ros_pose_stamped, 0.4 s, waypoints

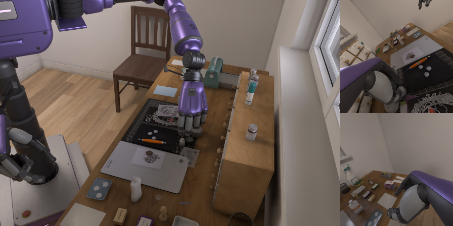R 620 76 920, 36 64 -68, 85 -52 -4, 37, tips 27 38 218, 26 126 219, 11 76 130, -17 70 116, -37 68 104. L 537 714 803, -1 0 -100, -86 50 1, 18, tips 25 -58 218, 42 -103 219, 11 -102 220, -17 -70 115, -37 -68 104. Camera 1391 147 1684, -69 39 -61, 47 88 4
right_pose: {position: {x: 0.6197, y: 0.0764, z: 0.9200}, orientation: {x: -0.803, y: -0.444, z: -0.339, w: 0.210}}
right_gripper: {position: 0.0366}
right_thumb: {thumb_x: 0.0267, thumb_y: 0.0382, thumb_z: 0.2177}
right_index: {index_x: 0.0264, index_y: 0.1263, index_z: 0.2189}
right_middle: {middle_x: 0.0111, middle_y: 0.0757, middle_z: 0.1296}
right_ring: {ring_x: -0.0172, ring_y: 0.0703, ring_z: 0.1157}
right_little: {little_x: -0.0372, little_y: 0.0682, little_z: 0.1043}
left_pose: {position: {x: 0.5373, y: 0.7138, z: 0.8027}, orientation: {x: 0.498, y: -0.867, z: -0.004, w: 0.002}}
left_gripper: {position: 0.0180}
left_thumb: {thumb_x: 0.0252, thumb_y: -0.0581, thumb_z: 0.2184}
left_index: {index_x: 0.0416, index_y: -0.1026, index_z: 0.2194}
left_middle: {middle_x: 0.0107, middle_y: -0.1020, middle_z: 0.2195}
left_ring: {ring_x: -0.0170, ring_y: -0.0702, ring_z: 0.1153}
left_little: {little_x: -0.0373, little_y: -0.0685, little_z: 0.1042}

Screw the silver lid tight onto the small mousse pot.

right_pose: {position: {x: 0.6194, y: 0.0761, z: 0.9203}, orientation: {x: -0.802, y: -0.444, z: -0.339, w: 0.209}}
right_gripper: {position: 0.0367}
right_thumb: {thumb_x: 0.0266, thumb_y: 0.0384, thumb_z: 0.2177}
right_index: {index_x: 0.0261, index_y: 0.1261, index_z: 0.2188}
right_middle: {middle_x: 0.0110, middle_y: 0.0759, middle_z: 0.1297}
right_ring: {ring_x: -0.0172, ring_y: 0.0702, ring_z: 0.1157}
right_little: {little_x: -0.0368, little_y: 0.0683, little_z: 0.1042}
left_pose: {position: {x: 0.5370, y: 0.7141, z: 0.8117}, orientation: {x: 0.577, y: -0.817, z: -0.002, w: 0.002}}
left_gripper: {position: 0.0222}
left_thumb: {thumb_x: 0.0257, thumb_y: -0.0575, thumb_z: 0.2181}
left_index: {index_x: 0.0416, index_y: -0.1059, index_z: 0.2194}
left_middle: {middle_x: 0.0108, middle_y: -0.1054, middle_z: 0.2189}
left_ring: {ring_x: -0.0171, ring_y: -0.0706, ring_z: 0.1148}
left_little: {little_x: -0.0365, little_y: -0.0683, little_z: 0.1043}
